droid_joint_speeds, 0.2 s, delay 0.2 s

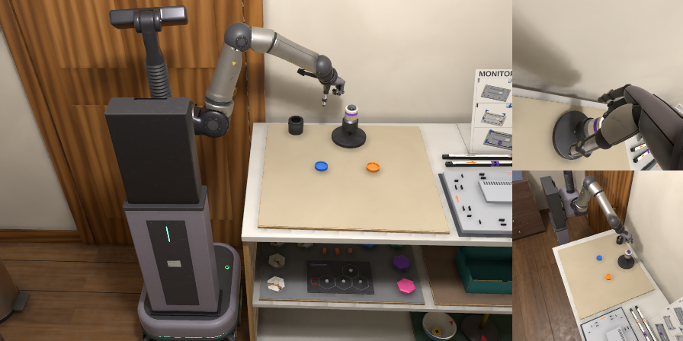R joints 170 13 -74 106 49 -35 -68, 263 -563 184, 1 0 -100, 76 -65 0, 56, tips 13 -7 104, 13 85 105, 5 36 62, -9 34 55. Torso joints 636. Base. Camera -1313 -383 1174, 76 5 -64, 4 -100 -3

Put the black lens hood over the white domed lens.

[-0.05, 0.03, -0.04, 0.15, 0.29, -0.63, -1.42, 0.31, 0.000, 0.000, 0.000, 0.000, 0.000, 0.000, 0.000, 0.000, 0.000, 0.000, 0.000, 0.000, 0.000, 0.000, 0.000, 0.00]
